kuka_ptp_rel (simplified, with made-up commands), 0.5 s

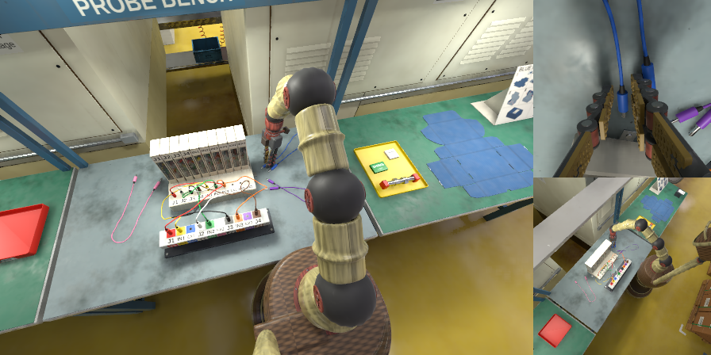R joints 2 49 10 84 11 47 -123, 656 20 23, -16 14 -98, -92 -39 9, 22. Torso joints 242. Base. Camera 46 175 918, 50 -12 -86, -23 -97 0

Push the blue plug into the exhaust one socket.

PTP_REL {A1 -0.03, A2 0.05, A3 -0.01, A4 -0.08, A5 -0.10, A6 0.07, A7 -0.14}
GRIP(7.1)
